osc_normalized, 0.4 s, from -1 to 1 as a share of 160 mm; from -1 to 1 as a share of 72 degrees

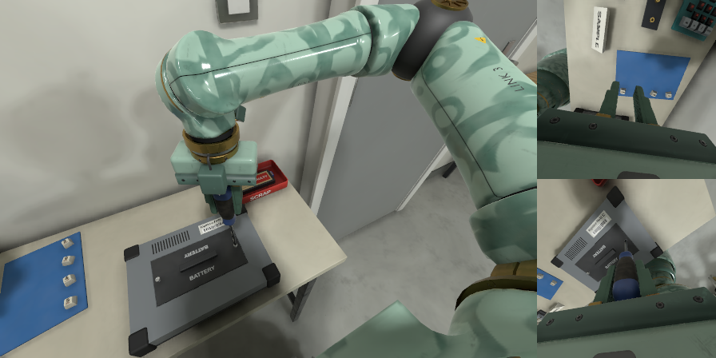R 399 -71 198, -4 3 -100, -46 -89 -1, 29. L 444 364 169, 1 -2 -100, 100 0 1, 24. Base. Camera 166 -35 504, 61 -31 -73, -45 -89 0

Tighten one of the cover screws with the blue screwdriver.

[0.007, 0.002, -0.001, 0.006, 0.001, -0.682, 0.99, 0.000, 0.000, 0.000, 0.000, 0.000, 0.000, 0.57, 0.000, 0.000, 0.000]
